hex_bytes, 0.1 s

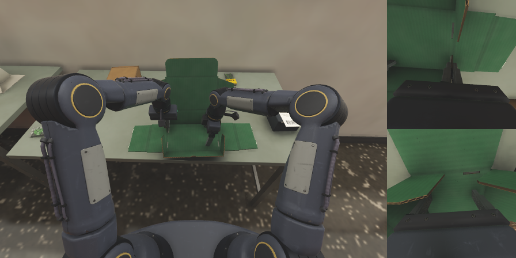R 64 626 493, -18 98 0, 3 0 -100, 100. L -123 585 514, 0 99 15, -100 0 -1, 3. Base. Head 0 50. Camera 1442, 0 77 64, 100 0 0

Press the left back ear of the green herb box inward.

7E581371F7FE837800204805804807800800800F677FC7FF800800800
